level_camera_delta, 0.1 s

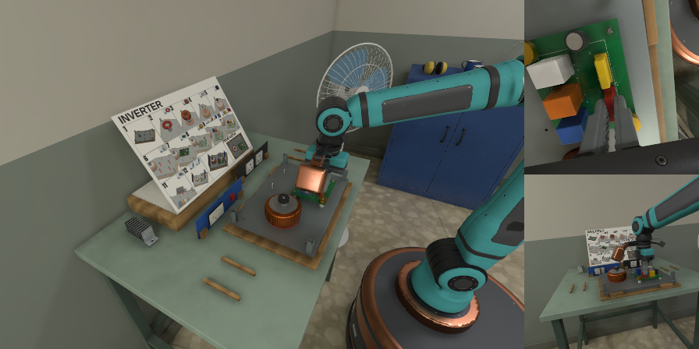R 177 487 624, 0 100 0, 88 0 -48, 8. Base. Camera 1385, -1 58 82, 100 1 0

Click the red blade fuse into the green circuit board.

R501510500500500500492 B500500500
